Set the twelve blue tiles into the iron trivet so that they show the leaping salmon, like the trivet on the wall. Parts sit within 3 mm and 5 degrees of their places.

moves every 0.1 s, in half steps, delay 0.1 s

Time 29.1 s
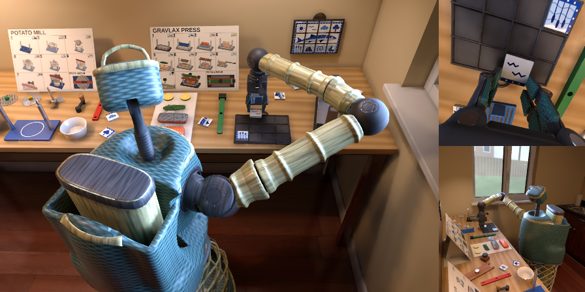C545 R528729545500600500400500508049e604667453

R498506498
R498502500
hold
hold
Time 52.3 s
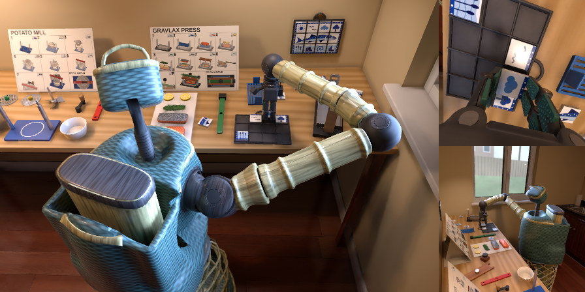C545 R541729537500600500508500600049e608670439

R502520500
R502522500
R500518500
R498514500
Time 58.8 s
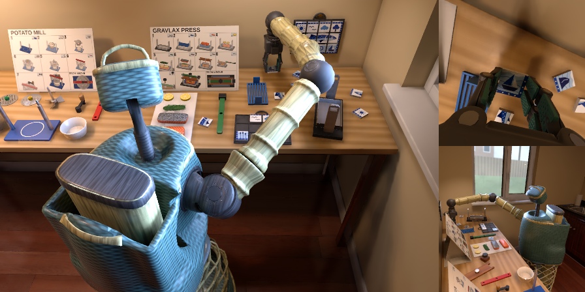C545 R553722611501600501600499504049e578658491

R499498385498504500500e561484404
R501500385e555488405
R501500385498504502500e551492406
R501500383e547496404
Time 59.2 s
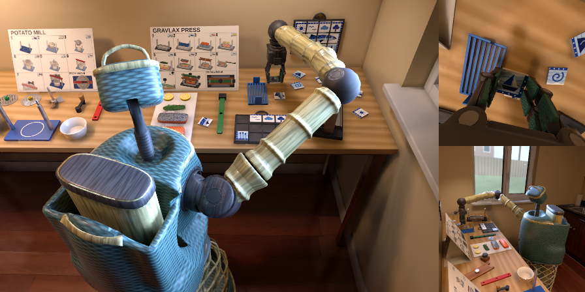C545 R553722586501600501600499501049e591655469

R501500383496504501500e543500405
R499500383496504501500e541506405
R499498385e538510403
R501500385498504500500e536516402
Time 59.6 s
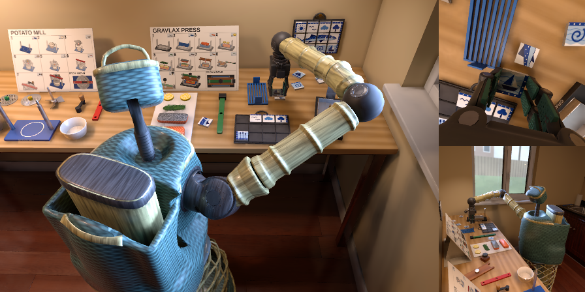C545 R553722560500600501600500498049e600656447

R501500385e532522402
R501500385496504501500e530528401
R499498383e528534399
R499500385498504500500e526542399
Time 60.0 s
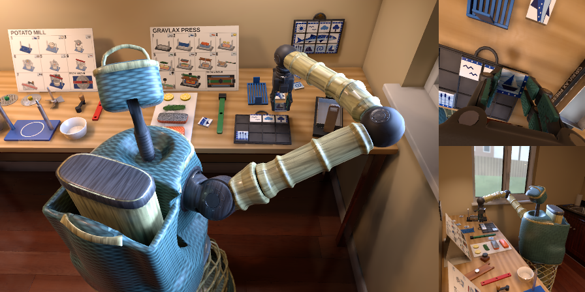C545 R553722535500600501600500495049e606662424

R500508387498504500500e524552403
R501518397
R502528429496502501500
R500532462
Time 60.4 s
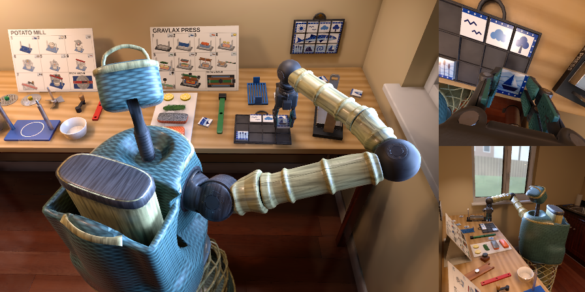C545 R553725511500600501600500493049e611673405

R498526486498502500500
R499516496
hold
hold
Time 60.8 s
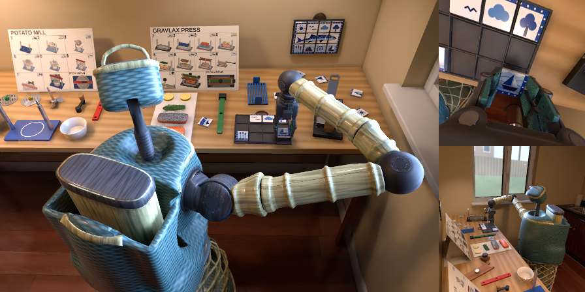C545 R553730508500600500600500492049e611676403

hold
R498510500
R498520500
R500522500
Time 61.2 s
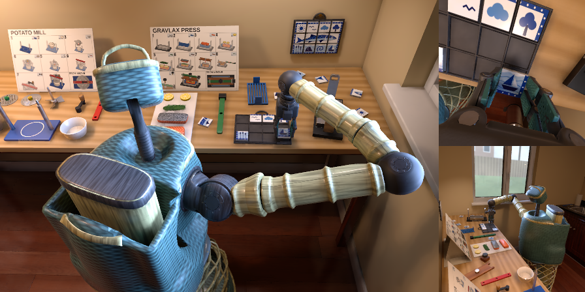C545 R553731508500600500600500492049e611676404

R500518500
R498512500
R498506500
hold
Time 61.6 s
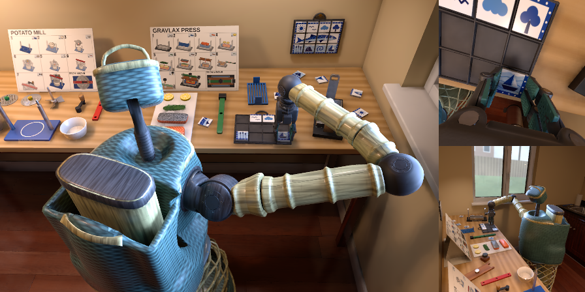C545 R553735508500600500600500492049e612677404

hold
R498500500
hold
R500500500500500500513
hold
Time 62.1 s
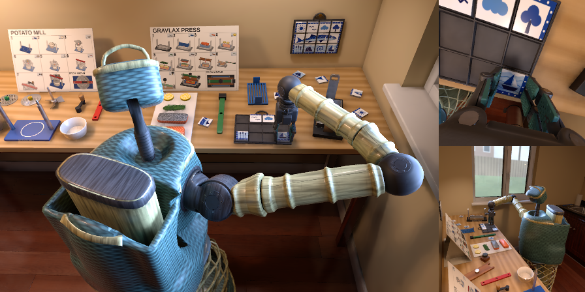C545 R553735508500600500600500492056e612677404

hold
hold
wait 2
R498484500
R499468504500506500500
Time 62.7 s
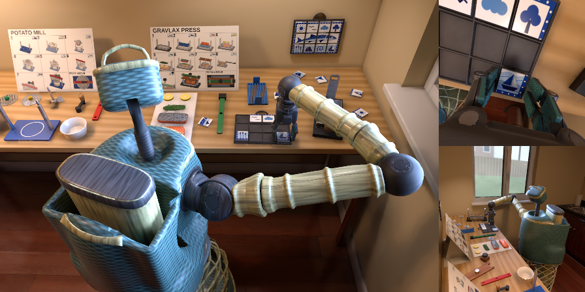C545 R553734508500600500600500492063e612677404

R506454525500522500500
R515450550500540500500e489460536
R523464573500548498500e486456557
R529482587500552500500
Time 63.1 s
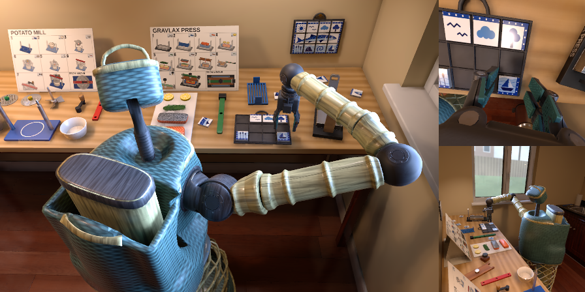C545 R556725518500600500594500467063e609669411

R530494595500554500500
R530498597500554498500e479456576
R530500597502552498500e479466576
R530500597502552500500e478470574
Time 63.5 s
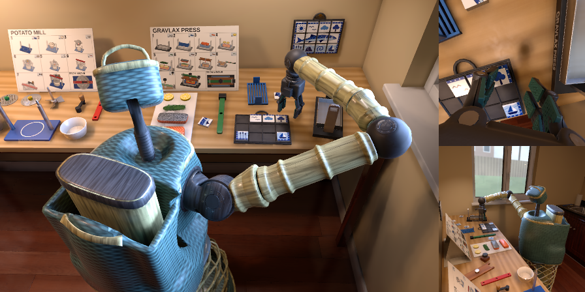C545 R563724539500600499573500432063e605659428

R532500594502554500500e474472574
R530502597502554498500e473474577
R530500597502552498500e471478577
R530500597502552498500e467482580
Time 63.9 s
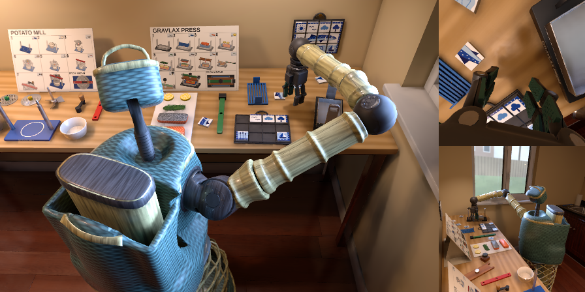C545 R571724561499600499540499408063e599653445

R532502594502554498500e467486578
R530500595504554497500e465490580
R530500597504552497500e461494582
R530500597502552500500e460500585
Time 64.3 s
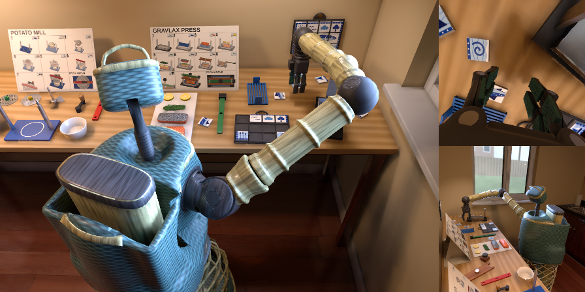C545 R578724582500600499500499400063e591651464

R532502596502554500500e458504585
R532502594502554498500e454510588
R530500595502552498500e450518590
R530500597502552498500e447526591
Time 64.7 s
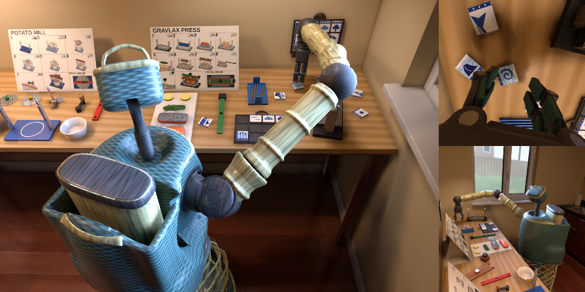C545 R585724603499600499460499408063e581654484

R530506595502552498500e445536593
R527514585502548498500e448542586
R519518560502536498500e463538562
R513520532502520498500
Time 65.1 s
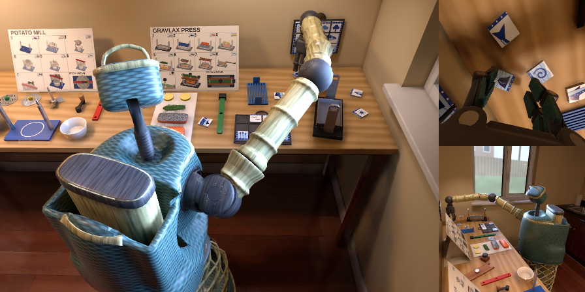C545 R591726621499600499431499428063e570663503

R508516511502508498500
R500510502
R498506500
hold
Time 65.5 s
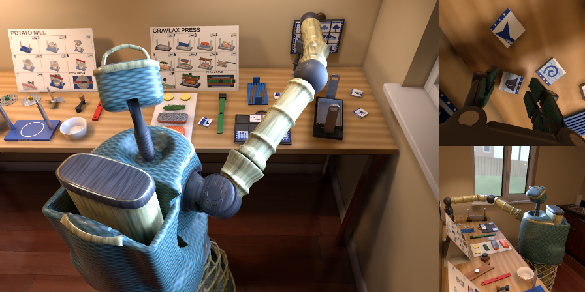C545 R592729622500600500428500430063e569664505

hold
hold
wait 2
R496514499
R494528499
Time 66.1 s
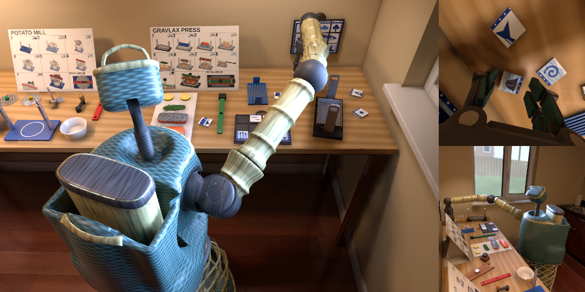C545 R592729622500600500428500430063e570664505

R496534501
R498532500
R498522498
R498510498
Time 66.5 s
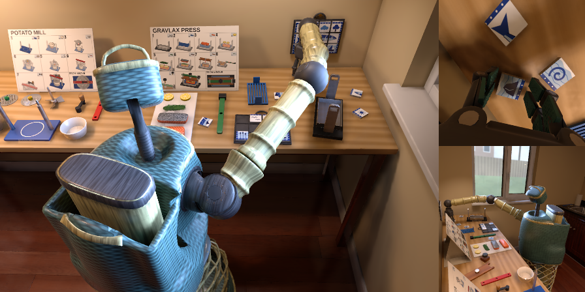C545 R591737622500600499428500430063e571666505

R498502500
hold
hold
hold
R500498500500500500477
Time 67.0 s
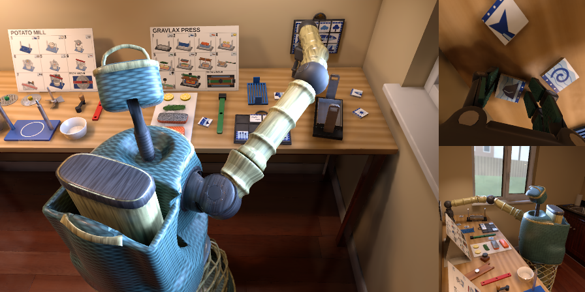C545 R591738622500600500428500430063e571666505

hold
hold
hold
hold
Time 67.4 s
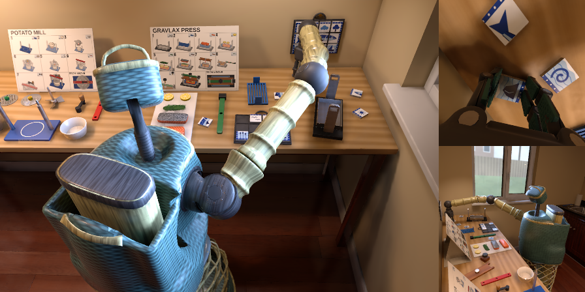C545 R591738622500600500428500430049e571666505

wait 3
R498488500
R497472496
R489448483500494500500e507474479
R481432466500488500500e514458460
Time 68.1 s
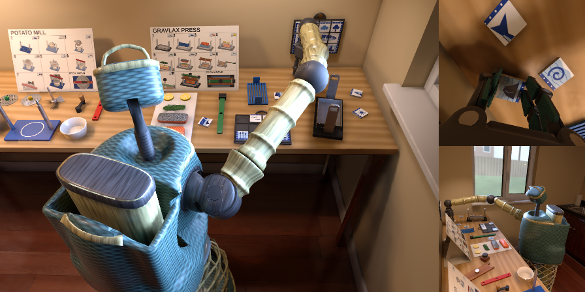C545 R590732621500600500430500429049e571663503

R466440436500486500500e528440429
R451460410500484500500e541434407
R444478395498482500500e544442399
R442492393498480502500e542456403
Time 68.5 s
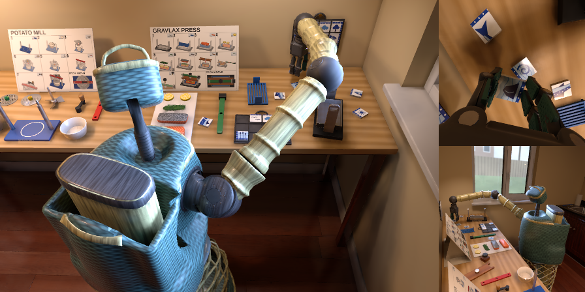C545 R580722603501600501439501421049e578649484

R442500395498480502500e539468407
R442500393498482502500e533474410
R440498392498482502500e530478413
R440498392496482503500e528482417
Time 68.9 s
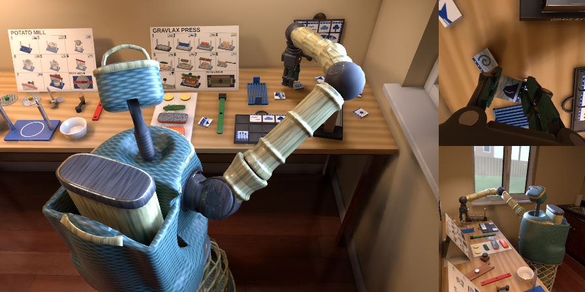C545 R567722580501600501451502413049e586643463

R442500393496482503500e527488419
R440502394498480500500e525494422
R440500394498480500500e523498424
R440498394498482502500e521500424
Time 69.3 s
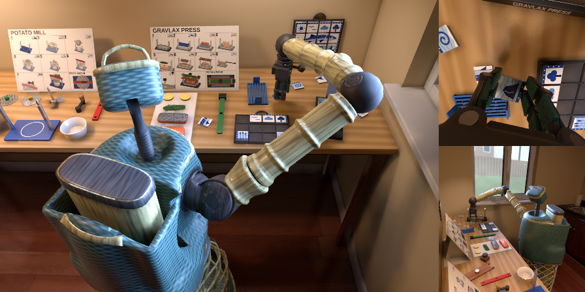C545 R554722556501600501465501406049e591641444

R440498394496482503500e518502427
R442500393496482501500e516506431
R442500395498482500500e517508433
R440502394498480502500e517510433
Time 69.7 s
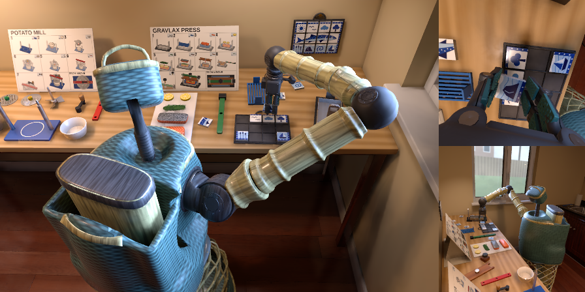C545 R540722533501600501478501402049e595642428

R440508396498480502500e515516439
R445516401496482501500e515518449
R461526429496488501500
R476530461498492502500
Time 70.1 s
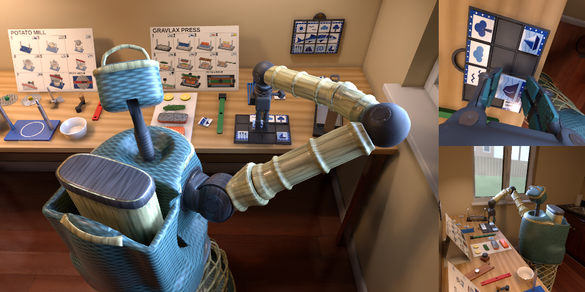C545 R529725512501600501491501400049e598645417

R489526483
R497516494
R498508498
R498502500
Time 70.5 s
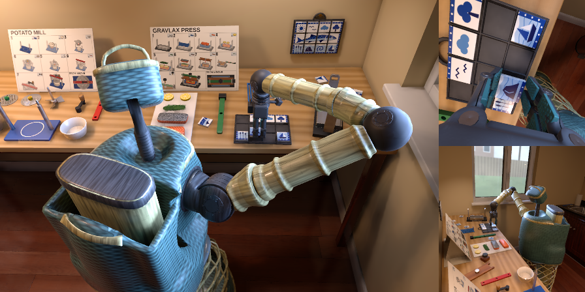C545 R528730510500600500492500400049e598646417

hold
hold
R500510500
R498518500
R498522502e504506512
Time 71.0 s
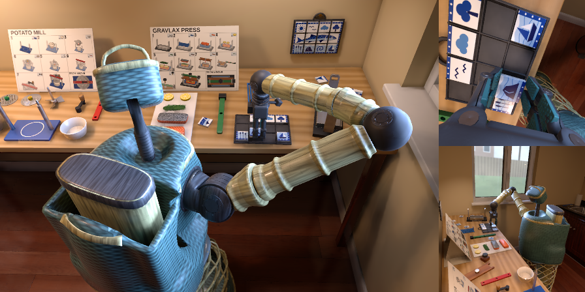C545 R528731510500600500492500400049e599646417

R500518502e503508510
R500512500e501506506
R498506498e500502502
R498502500e500500502
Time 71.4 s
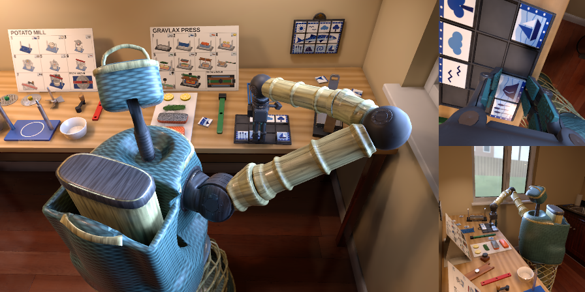C545 R528735510500600500492500400049e599647419

Re498500502
R500500500
hold
R500500500500500498513
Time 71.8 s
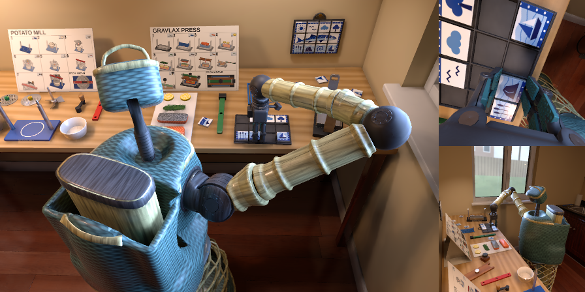C545 R528735510500600500492500400049e599647419

hold
hold
hold
hold
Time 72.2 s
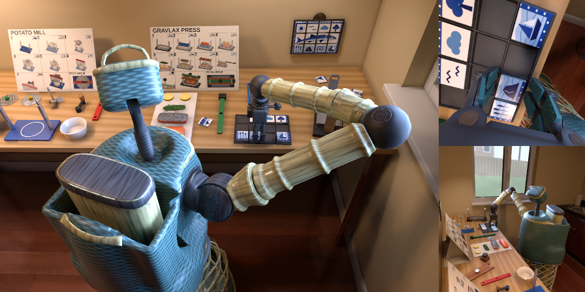C545 R528735510500600500492500400063e599647419

hold
R498484500
R501466506500498500500
R514450528500494500500e496494501
R530442554500488500500e498496512
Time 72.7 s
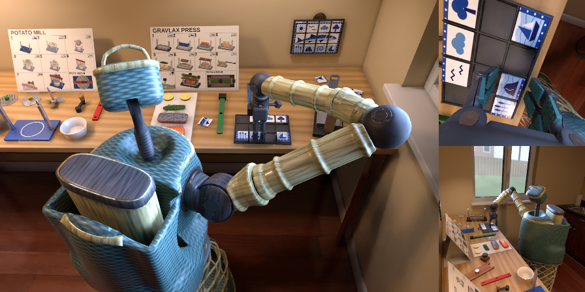C545 R528730511500600500494500400063e598646418

R553460575500484500500e498500529
R571482583500482500500e503508534
R591494570500482500500e513522518
R608496549500484500500e520534497
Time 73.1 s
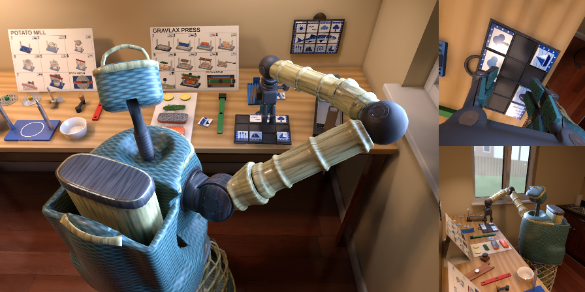C545 R542722528500600500506500400063e599648424

R617494529502484500500e524540482
R620496521502482498500e523538476
R622496517500482498500e519534479
R622496517500482498500e516532484
